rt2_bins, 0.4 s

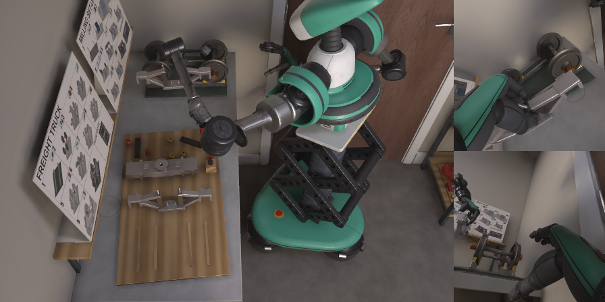R 363 -97 47, 70 69 -15, 29 -9 95, 96, tips 15 -12 123, 21 106 124, 4 106 125, -13 107 122, -28 104 102. L 487 269 193, 3 2 -100, -62 78 0, 10, tips 16 -29 124, 15 -62 125, 6 -45 63, -10 -43 56, -22 -42 50. Base. Camera -365 1139 1299, 37 -48 -79, -80 -60 -1

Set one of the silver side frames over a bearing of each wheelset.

0 128 128 128 128 128 128 0 128 128 128 128 128 128 128 128 128 128 128 128 128 128 128 171 67 142 129 130 127 255 128 128 128 128 128 128 128 128 128 128 128 128 128 128 128 128 128 128
